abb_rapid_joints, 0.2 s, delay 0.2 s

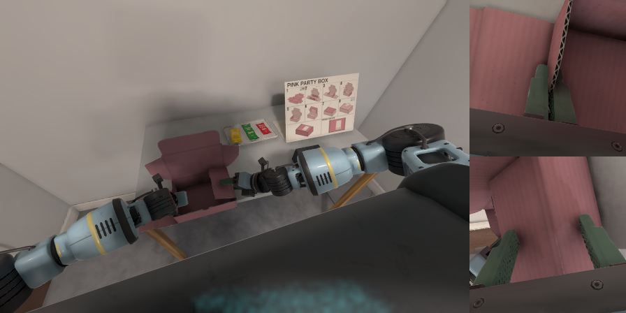R joints 83 48 -113 111 0 -22 140, 453 -106 859, 51 62 -60, -4 -68 -73, 65. L joints 63 29 -84 100 23 -72 76, 483 106 802, 51 -2 -86, -4 -100 0, 2. Torso joints 494. Base. Head -17 49. Camera 117 -24 1416, 63 -19 -75, -30 -96 0
T_ROB_R: MoveAbsJ [83.2,47.6,-113.0,111.1,0.1,-21.5,139.6], vmax, fine, tool0;
T_ROB_R: g_MoveTo 65.1;
T_ROB_L: MoveAbsJ [62.9,29.3,-84.3,99.6,23.1,-72.2,76.0], vmax, fine, tool0;
T_ROB_L: g_MoveTo 2.4;
Set_torso [494.3];
Set_base [0.0,0.0,0.0];
Set_head [-17.2,48.7];

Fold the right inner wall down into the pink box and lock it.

T_ROB_R: MoveAbsJ [97.7,34.1,-126.9,109.8,18.0,-36.0,132.4], vmax, fine, tool0;
T_ROB_R: g_MoveTo 64.6;
T_ROB_L: MoveAbsJ [61.8,29.4,-85.2,98.1,21.9,-69.6,75.7], vmax, fine, tool0;
T_ROB_L: g_MoveTo 0.2;
Set_torso [493.3];
Set_base [-0.1,0.0,0.0];
Set_head [-17.1,48.7];
